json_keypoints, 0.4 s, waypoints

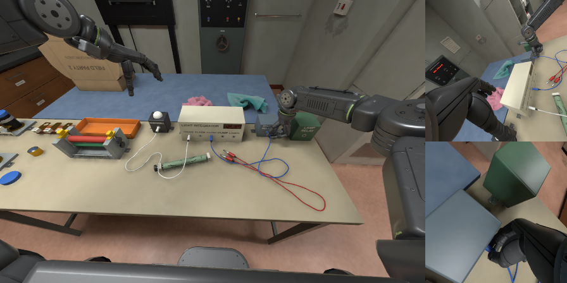R 599 -248 46, -1 57 -82, -10 -82 -57, 5, tips 11 29 104, 20 47 105, 6 47 105, -8 36 47, -18 35 43. L 523 216 318, 5 -8 -100, -78 61 -8, 81, tips 13 10 103, 18 -89 104, 3 -90 105, -11 -90 102, -24 -88 86. Base. Camera 128 3 520, 66 3 -75, 4 -100 0
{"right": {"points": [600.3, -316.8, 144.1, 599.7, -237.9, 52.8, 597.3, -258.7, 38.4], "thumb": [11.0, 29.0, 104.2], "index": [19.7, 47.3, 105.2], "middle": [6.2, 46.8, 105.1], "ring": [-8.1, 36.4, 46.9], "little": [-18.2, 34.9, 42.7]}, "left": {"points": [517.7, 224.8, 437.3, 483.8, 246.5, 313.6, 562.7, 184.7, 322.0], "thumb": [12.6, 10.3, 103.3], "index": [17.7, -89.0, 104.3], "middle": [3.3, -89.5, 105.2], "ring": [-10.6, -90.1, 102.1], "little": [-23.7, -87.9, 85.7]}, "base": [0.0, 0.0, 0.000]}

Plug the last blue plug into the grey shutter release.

{"right": {"points": [609.0, -315.4, 144.5, 609.1, -238.7, 51.7, 607.3, -255.1, 40.3], "thumb": [14.5, 46.4, 98.1], "index": [17.9, 37.5, 101.9], "middle": [4.8, 39.0, 100.9], "ring": [-8.2, 36.6, 46.7], "little": [-17.7, 34.1, 43.3]}, "left": {"points": [520.4, 225.1, 435.9, 486.4, 246.7, 312.2, 565.4, 185.0, 320.6]}}
